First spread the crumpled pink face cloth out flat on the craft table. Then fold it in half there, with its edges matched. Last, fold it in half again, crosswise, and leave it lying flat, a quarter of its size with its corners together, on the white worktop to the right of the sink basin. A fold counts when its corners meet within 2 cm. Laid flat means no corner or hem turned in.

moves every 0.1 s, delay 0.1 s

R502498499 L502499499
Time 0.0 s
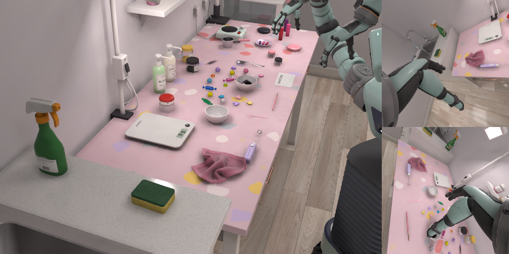C534 R592649636500600500408500460081t513490603i518589604m503590605e644662679 L604628526500600500591500541080t513510603i518411604m503410605e658625482

L500500499
L496505499501500499500
R501498500 L488514498502500498500e492507496
L479524497503500498500e491509493
L470534495505501498500e487514490
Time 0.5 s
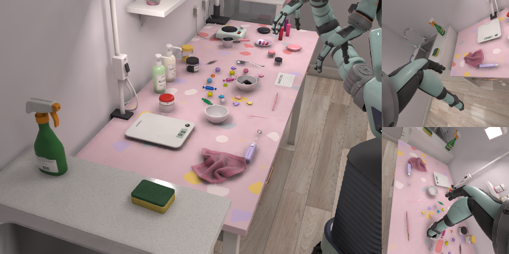C534 R592649636500600500408500460081t513490603i518589604m503590605e644662679 L600633526502600502591497541080t513510603i518411604m503410605e657626481

L462542493505503499500e485518488
L455549491504505502500e483521487
L451554489503508504500e483523485
L451558487501511507500e484525484
L453559485499514509500e486526483
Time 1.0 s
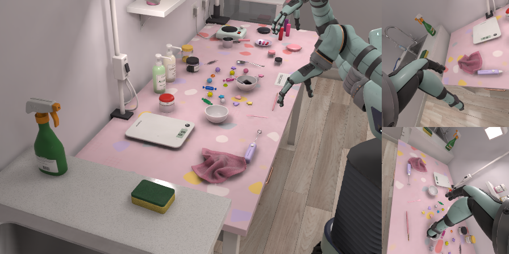C534 R592649636500600500408500460081t513490603i518589604m503590605e644662679 L573664521500600508596498529080t513510603i518411604m503410605e648638473

L458559483498516510500e487527483
L466555484496517510500e490525484
L475549487495517509500e491522488
L483540490496516508500e494519489
L490531493497513506500e495517491
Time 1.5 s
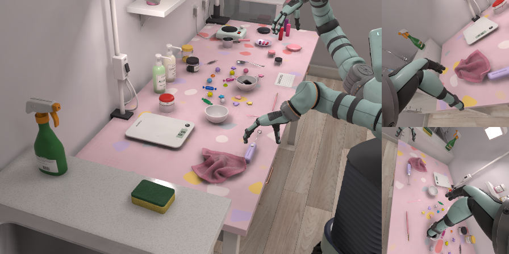C534 R592649635500600500409500460081t513490603i518589604m503590605e644662679 L555691513487599503599513500080t513510603i518411604m503410605e644648466

L495519495498508504500e496511495
L499508498499503502500
hold
hold
hold
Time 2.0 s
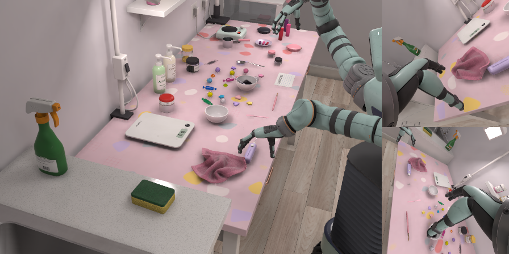C534 R592649636500600500408500460081t513490603i518589604m503590605e644662679 L553699512483598502598517490080t513510603i518411604m503410605e643652463

hold
L501498499
hold
R501499500
R500500500499500500500
R499502500498500499500
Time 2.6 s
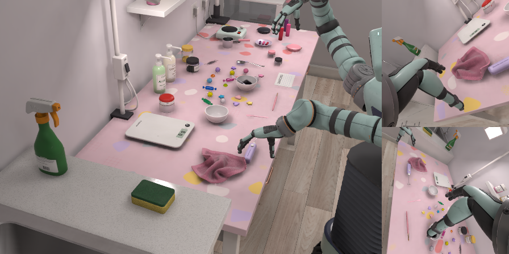C534 R591650636500600500409500460081t513490603i518589604m503590605e644662679 L553699512483598502598517490080t513510603i518411604m503410605e643652463

R497504501497500499500
R496506501497499499500e494509501
R495508501496499498500e492511501
R492510501495499498500e492512501
R491512500494499498500e492513502
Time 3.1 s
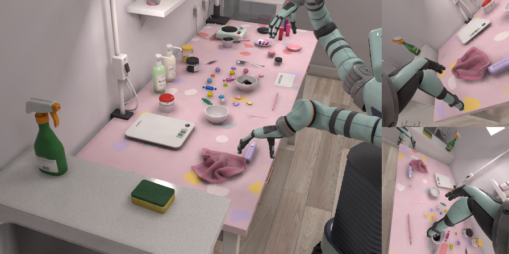C534 R588655636504600492409500458081t513490603i518589604m503590605e642668680 L552699512483598502598517490080t513510603i518411604m503410605e643652463

R490514498493498497500e491515502
R488515497493497497500e490516501
R485517496492497497500e488517500
R483518493492497497500e486518499
R483520490492497497500e484518498
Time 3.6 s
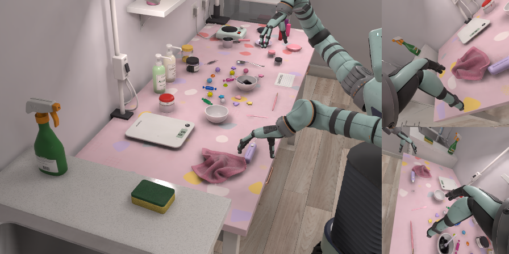C534 R581664634510597479411500454081t513490603i518589604m503590605e639675681 L553699512483598502598517490080t513510603i518411604m503410605e643652463

R482521487492496497500e483519497
R480521484492495497500e480517495
R479521481492495497500e480516494
R478521477493494498500e477517492
R478521473493494498500e475515490
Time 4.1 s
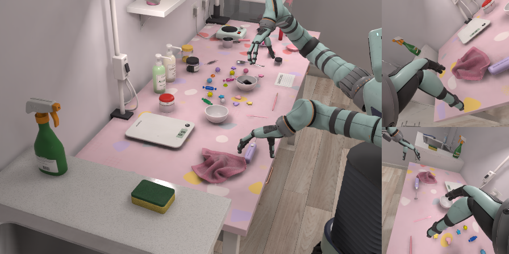C534 R569676625519592466416498446081t513490603i518589604m503590605e629685679 L553699512483598502598517490080t513510603i518411604m503410605e643652463

R479520469494494499500e476512489 Le498502501
R479519466495494500500e475511487 Le498502501
R480517464496493500500e474507485 Le498502501
R482517462497493500500e473506483
R483515461497494501500e475503483
